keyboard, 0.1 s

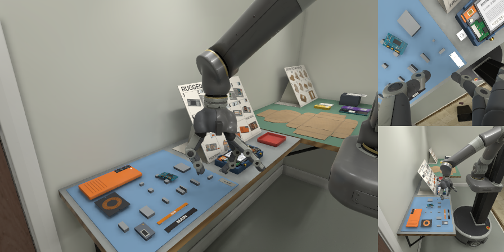R 66 309 538, -1 100 0, 100 1 5, 48, tips 0 -37 176, 30 126 156, 0 35 178, -30 125 157. Base. Camera 1183, 0 33 94, 100 1 0

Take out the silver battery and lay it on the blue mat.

> d8 w13 e4
